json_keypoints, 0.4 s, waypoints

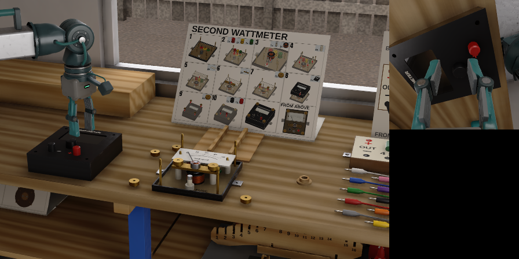R 556 449 108, 0 0 -100, -39 -92 0, 38. Base. Camera 1167 -916 702, -22 90 -38, 97 24 1
{"arm": {"points": [555.9, 448.7, 228.2, 567.5, 475.7, 108.3, 544.9, 422.0, 108.2]}, "base": [0.0, 0.0, 0.000]}

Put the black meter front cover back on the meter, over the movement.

{"arm": {"points": [521.2, 451.4, 220.0, 523.4, 480.6, 100.0, 519.3, 422.5, 99.9]}}
